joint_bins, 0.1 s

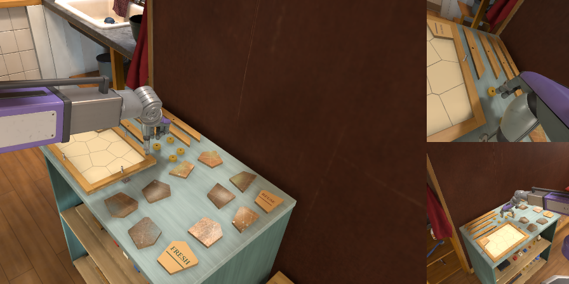R joints -17 78 108 24 -52 -46, 647 254 81, -5 -5 -100, 61 79 -7, 76, tips 15 2 122, 24 93 122, 6 93 123, -9 31 78, -18 32 70. Torso joints 696. Base. Camera 339 -550 719, 46 67 -58, 86 -50 10

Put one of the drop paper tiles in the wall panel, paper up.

135 128 130 125 131 136 207 128 128 128 128 128 128 128 128 128 128 128 128 128 128 128 128 128 128 128
